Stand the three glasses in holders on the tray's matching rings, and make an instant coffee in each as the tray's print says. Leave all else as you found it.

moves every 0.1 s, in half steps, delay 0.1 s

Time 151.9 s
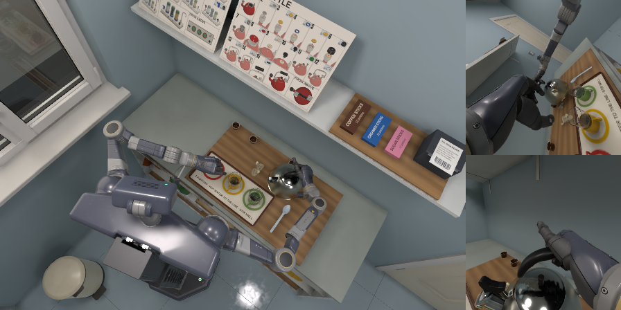C565 R599833387445561558528448581000t566595579i522540567m505540559r488541554l471545558e573811277 L511819373555581519421542545031t515485624i515421625m506456574r490460566l479461560e394798412

R493498483496476498500e511488541 L586514455546532496500
R486494482498480499500e509490531 L588512456546534496500
R477496484497482501500e506492521 L587512458546534496500
R470496483496486500500e502496505 L580512463542530496500
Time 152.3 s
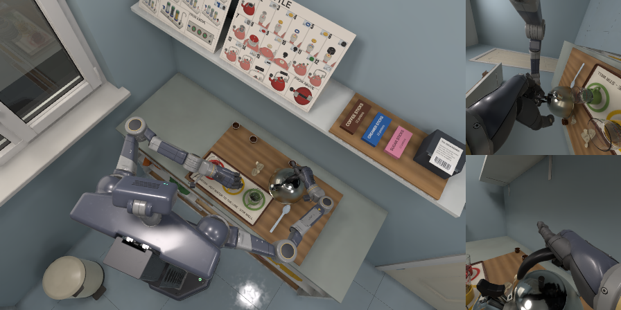C565 R598835383436560547513448584000t566595579i521540567m505540559r488541554l471545558e575811284 L532822364563571531438522576031t515485624i515421625m506456574r490460566l479461560e419789412

R468494484496492500500e497494488 L569510467538526496500
R472490484e498492481 L556508472530522497500
R477490489496498498500e496494485 L539506479523516498500
R482490496e497494492 L523502489514510498500
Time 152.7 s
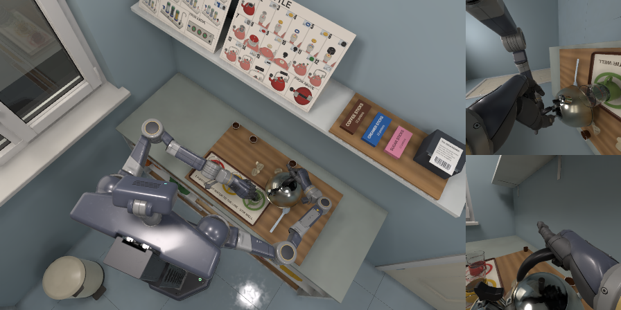C565 R592836380432560543508448585000t566595579i521540567m505540559r488541554l471545558e574811282 L549824356572560535456499590031t515485624i515421625m506456574r490460566l479461560e438782405

R490492497496500498500e501492498
R497492496e503492504
Re504492506
Re504492506
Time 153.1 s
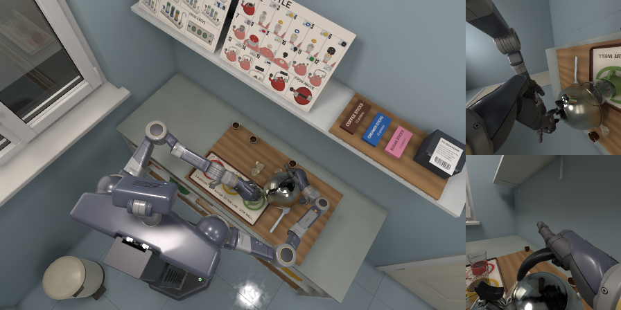C565 R590836380433560542507448585000t566595579i521540567m505540559r488541554l471545558e573811280 L553825355574557536461494592031t515485624i515421625m506456574r490460566l479461560e441781403

Re504492506
hold
Le504522502
L495500496e504558506
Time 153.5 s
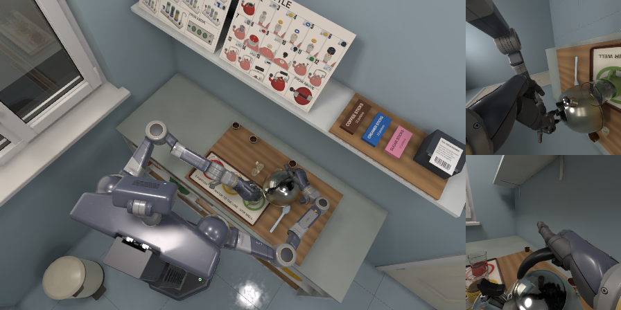C565 R590836380432560543507448585000t566595579i521540567m505540559r488541554l471545558e573812280 L553825355574557536460494592031t515485624i515421625m506456574r490460566l479461560e441781403

R496490498496500498500e504492506 Le504578506
Re504494506 Le504584500
Re503492504 Le506586492
Re503490504 Le510584485
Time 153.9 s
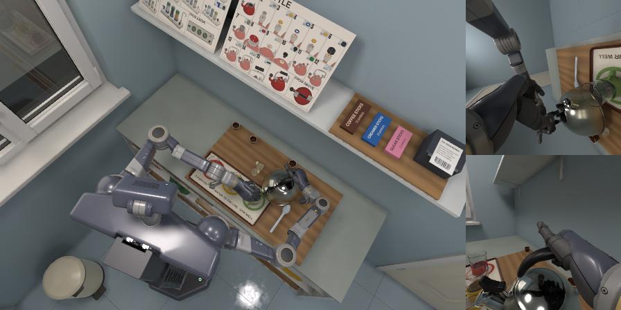C565 R590836380432560542507448585000t566595579i522540567m505540559r488541554l471545558e573812280 L553825355574557536460494592031t515485624i515421625m506456574r490460566l479461560e441796404

Re504492506 Le510580478
Re504494506 Le511578472
Re504492506 Le513574469
Re504492506 Le514570462
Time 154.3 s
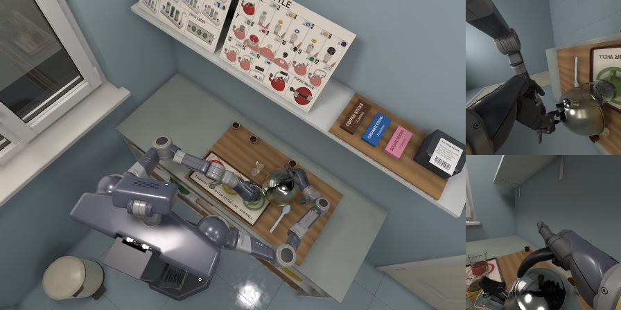C565 R590836380432560543507448585000t566595579i522540567m505540559r488541554l471545558e573812280 L553825355574557536461494592031t515485624i515421625m506456574r490460566l479461560e443814400

Re502490505 Le517558461
Re504492506
Re504494506
Re504492506
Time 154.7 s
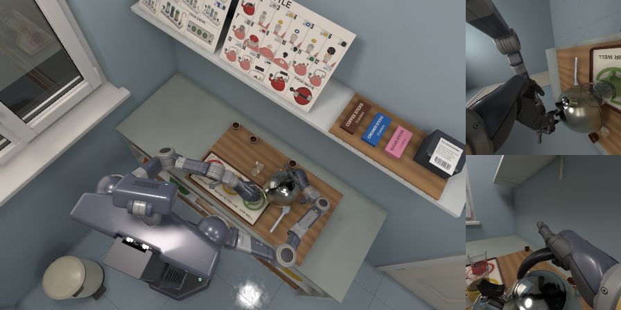C565 R590836380433560542507448585000t566595579i521540567m505540559r488541554l471545558e573811280 L553825355574557536461494592031t515485624i515421625m506456574r490460566l479461560e445826393

Re503488504
hold
L502502496
L515514501
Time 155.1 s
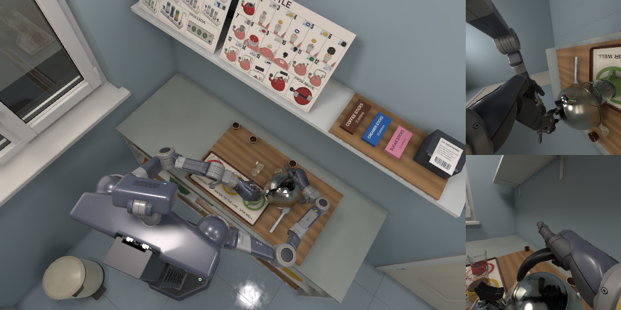C565 R590836380433561542507448585000t566595579i521540567m505540559r488541554l471545558e574811280 L553825355574557536460494592031t515485624i515421625m506456574r490460566l479461560e445826393

L530528503
L543538503
L547540505
L545536508
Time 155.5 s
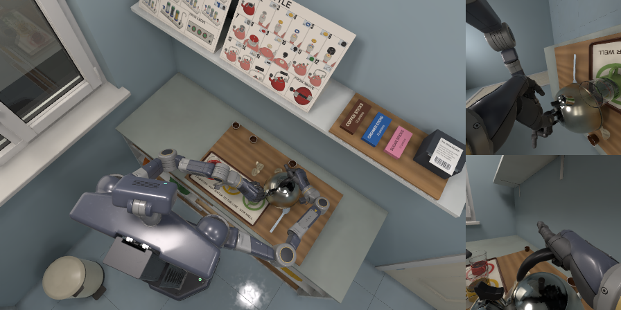C565 R590836380433561542507448585000t566595579i521540567m505540559r488541554l471545558e574811280 L560831356574557536460494592031t515485624i515421625m506456574r490460566l479461560e448826390

L537530511
L526522510
L516514508
hold
